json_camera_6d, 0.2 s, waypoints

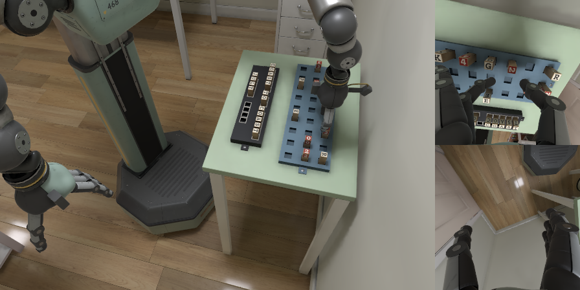R -285 135 634, 7 58 81, 59 -68 44, 126, tips 0 -75 145, 23 74 147, 0 74 147, -23 74 147. L 308 -77 938, 7 58 81, -17 81 -57, 43, tips 0 31 145, 23 -100 132, 0 -29 146, -23 -98 133. Base. Camera 803, -7 -59 -81
{"right": {"position": [-0.285, 0.135, 0.634], "rotation": [-0.801, -0.451, 0.394, 0.595, -0.675, 0.436], "gripper": 0.126, "thumb": [0.000, -0.075, 0.145], "index": [0.023, 0.074, 0.147], "middle": [0.000, 0.074, 0.147], "ring": [-0.023, 0.074, 0.147]}, "left": {"position": [0.308, -0.077, 0.938], "rotation": [0.983, 0.102, -0.154, -0.172, 0.806, -0.566], "gripper": 0.043, "thumb": [0.000, 0.031, 0.145], "index": [0.023, -0.100, 0.132], "middle": [0.000, -0.029, 0.146], "ring": [-0.023, -0.098, 0.133]}, "base": [0.000, 0.000, 0.000]}

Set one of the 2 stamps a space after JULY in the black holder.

{"right": {"position": [-0.286, 0.134, 0.634], "rotation": [-0.801, -0.451, 0.394, 0.595, -0.675, 0.437], "gripper": 0.126, "thumb": [0.000, -0.075, 0.145], "index": [0.023, 0.074, 0.147], "middle": [0.000, 0.074, 0.147], "ring": [-0.023, 0.074, 0.147]}, "left": {"position": [0.319, -0.068, 0.935], "rotation": [0.964, 0.166, -0.208, -0.256, 0.790, -0.557], "gripper": 0.043, "thumb": [0.000, 0.031, 0.145], "index": [0.023, -0.103, 0.129], "middle": [0.000, -0.029, 0.146], "ring": [-0.023, -0.103, 0.128]}, "base": [0.000, 0.000, 0.000]}
